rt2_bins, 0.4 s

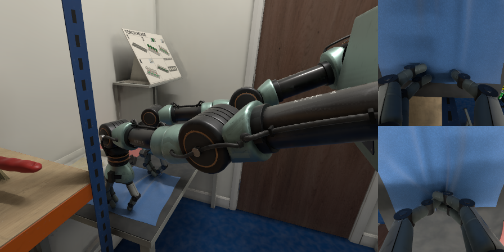R 657 -111 766, 1 1 -100, 100 6 1, 0, tips 0 -8 141, 12 -7 142, -12 -1 143. L 648 82 767, 0 2 -100, -100 -6 0, 40, tips 0 28 145, 12 -34 144, -12 -25 146. Base. Camera 261 469 1216, 38 -86 -34, -91 -41 3

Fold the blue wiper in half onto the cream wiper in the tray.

0 128 128 128 128 128 128 255 128 129 128 128 127 128 128 128 128 128 129 130 127 131 128 203 128 122 127 128 132 129 128 133 128 128 128 128
